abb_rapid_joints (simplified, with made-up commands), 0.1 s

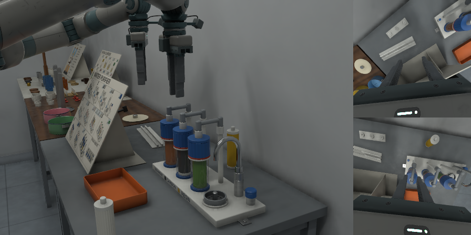R joints 116 -15 -116 57 -50 79 45, 623 187 248, -1 0 -100, 30 -95 -1, 30. L joints 101 66 -83 108 99 -104 -144, 534 419 252, 0 0 -100, -14 -99 0, 65. Torso joints 629. Base. Camera 476 -868 468, 13 95 -27, 99 -15 -4
T_ROB_R: MoveAbsJ [116.2,-14.8,-116.0,57.4,-50.1,79.0,44.7], v10, fine, tool0;
T_ROB_R: g_MoveTo 30.3;
T_ROB_L: MoveAbsJ [100.7,65.7,-83.4,107.8,99.4,-104.1,-144.4], v10, fine, tool0;
T_ROB_L: g_MoveTo 64.6;
Set_torso [629.5];
Set_base [0.0,0.0,0.0];

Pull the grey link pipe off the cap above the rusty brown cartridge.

T_ROB_R: MoveAbsJ [114.0,-14.7,-117.1,58.4,-51.5,76.6,45.3], v150, fine, tool0;
Set_base [0.0,-0.1,0.0];
